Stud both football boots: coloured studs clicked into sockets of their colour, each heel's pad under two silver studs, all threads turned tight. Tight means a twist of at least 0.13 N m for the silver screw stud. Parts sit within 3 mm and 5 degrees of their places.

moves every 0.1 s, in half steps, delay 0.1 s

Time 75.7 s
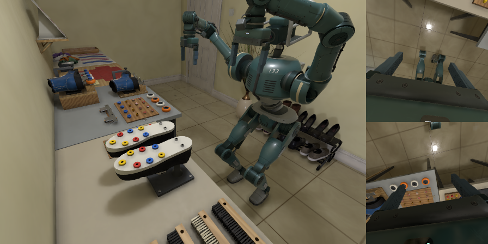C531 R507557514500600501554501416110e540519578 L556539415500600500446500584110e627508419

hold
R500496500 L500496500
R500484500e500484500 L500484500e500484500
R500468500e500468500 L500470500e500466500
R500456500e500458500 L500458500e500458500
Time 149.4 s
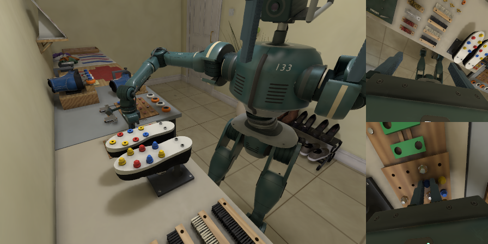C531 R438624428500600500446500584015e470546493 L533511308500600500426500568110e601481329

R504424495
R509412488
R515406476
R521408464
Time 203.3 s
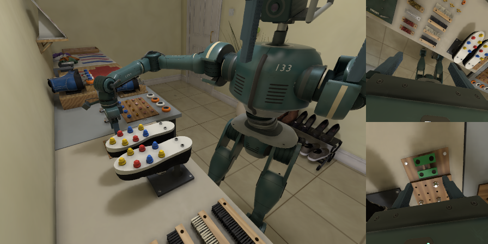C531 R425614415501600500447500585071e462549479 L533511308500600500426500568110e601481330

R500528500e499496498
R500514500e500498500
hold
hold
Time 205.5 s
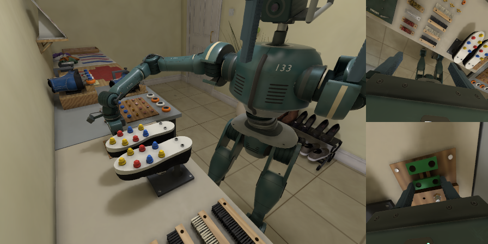C531 R425625415500600500447500585061e462551477 L533511308500600500426500568110e601481330

R503436498
R506416498
R512404493
R525402486
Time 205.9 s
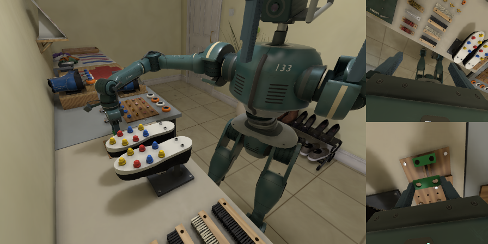C531 R426607414499600500447500585061e462547480 L533511308500600500426500568110e601481330

R537406479
R549412473
R559424465500498497500
R570434460
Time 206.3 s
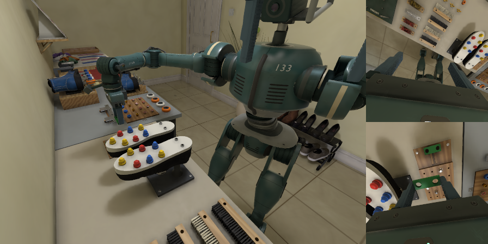C531 R436588408500600500447500585061e462543478 L533511308500600500426500568110e601481330

R579446455e491480472
R584458452
R585470450
R589478448
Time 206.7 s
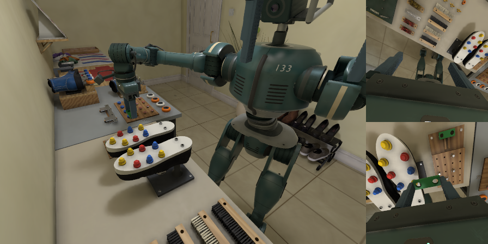C531 R455578397500600500447500585061e459540471 L533511308500600500426500568110e601481330

R590488450
R593494447
R591502448
R589510448
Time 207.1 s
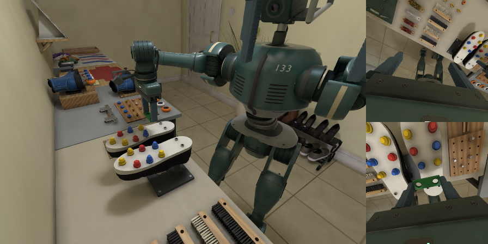C531 R475577386500600500447500585061e457538457 L533511308500600500426500568110e601481330

R587516449e498490421
R584520452500500500500
R571524458
R556528468
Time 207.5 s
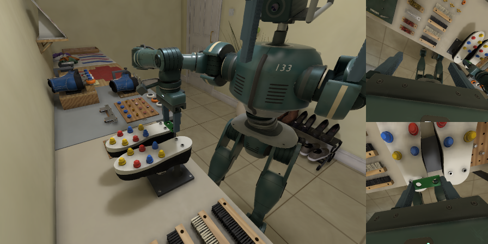C531 R491580377499600500447500585061e456537444 L533511308500600500426500568110e601481330

R536526481
R519520488
R506512495
hold
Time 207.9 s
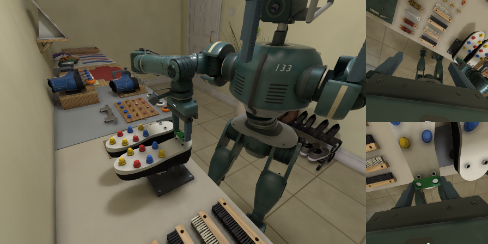C531 R498585373500600500447500585061e457539435 L533511308500600500426500568110e601481330

hold
hold
R492504496502502499500
R485508494
R489516496
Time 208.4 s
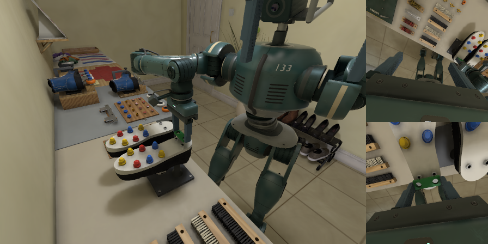C531 R497586372500600500447500585061e457540436 L533511308500600500426500568110e601481330

R497520500
R500516500
R502512499
R500510500
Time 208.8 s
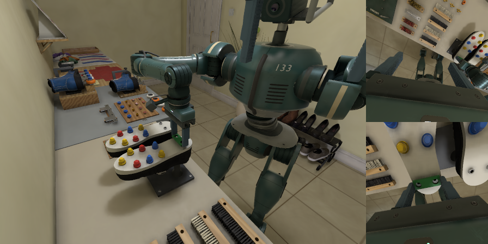C531 R496590372500600500447500585061e457542436 L533511308500600500426500568110e601481330

R500510500
R500510500
R500508500
R500506500
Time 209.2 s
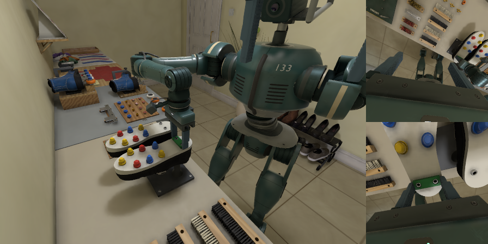C531 R496592372500600500447500585061e457542436 L533511308500600500426500568110e601481330

hold
R500504500500500500500
hold
R500506500500500500510
hold
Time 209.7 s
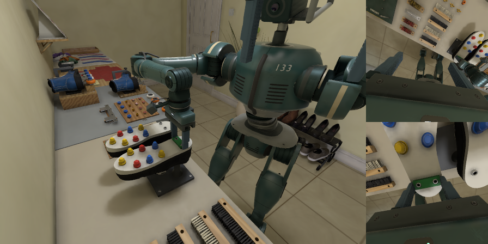C531 R496592372500600500447500585061e457542436 L533511308500600500426500568110e601481330

hold
hold
R500496500
R498476501
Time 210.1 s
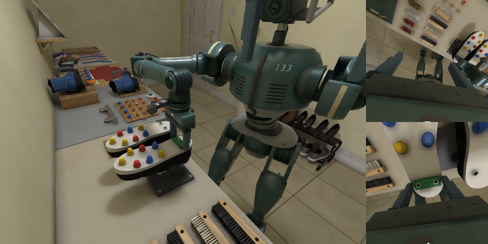C531 R497592372500600500447500585071e457543436 L533511308500600500426500568110e601481330

R489454506
R460452520
R430460533
R413470541
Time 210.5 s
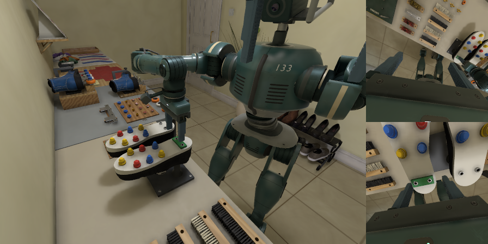C531 R488582376500600500447500585071e456539443 L533511308500600500426500568110e601481330

R408478544
R405484544
R404490545
R402496546e508498557
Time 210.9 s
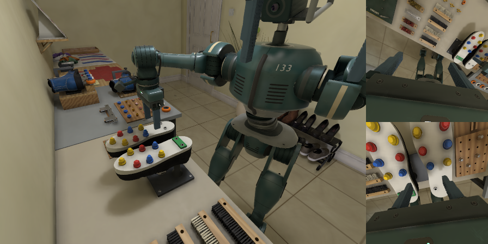C531 R467579385500600500447500585071e457540458 L533511308500600500426500568110e601481330

R404502545
R405508544
R404516545
R407526546
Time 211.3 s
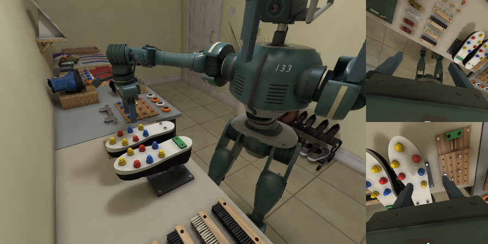C531 R446580395500600501447500585071e458540468 L533511308500600500426500568110e601481330

R410536543
R415548540498500501500
R422560536
R431572532
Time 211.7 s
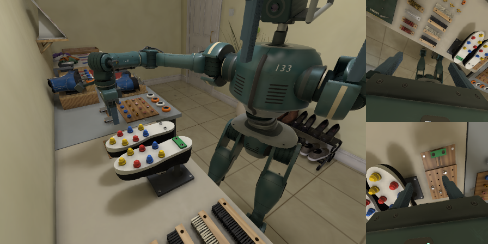C531 R427591405501600500447500585071e459544472 L533511308500600500426500568110e601481330

R444582525
R459590519e498518494
R471588512e498518491
R485574506e498518491
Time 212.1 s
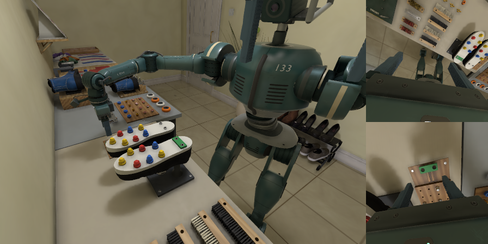C531 R418607409501600500447500585071e459547471 L533511308500600500426500568110e601481330

R492560503e500512497
R497540500e499510496
R499520498
R500508500
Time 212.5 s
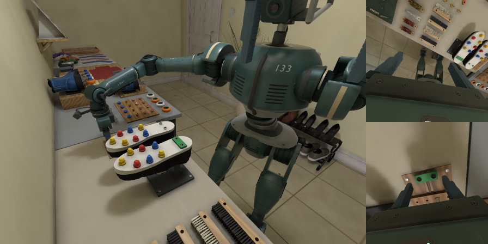C531 R416619410500600500447500585071e459550470 L533511308500600500426500568110e601481330

hold
hold
hold
R500516497
R500532497500498500500
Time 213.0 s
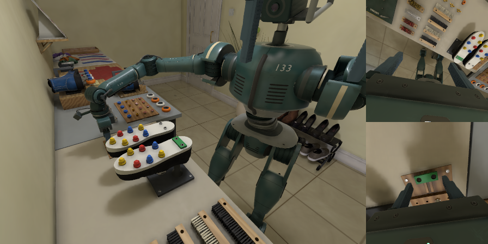C531 R416620410500600500447500585071e459551470 L533511308500600500426500568110e601481330

R502534499
R500524500
hold
hold
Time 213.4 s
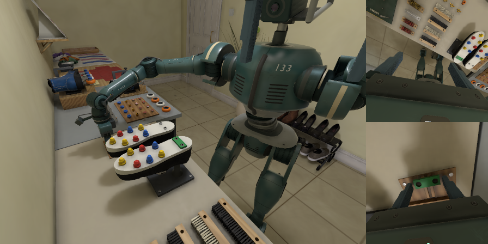C531 R416626409500600500446500584071e459553468 L533511308500600500426500568110e601481330

R499500498
hold
R500500500500500500460
R500500500500500500460
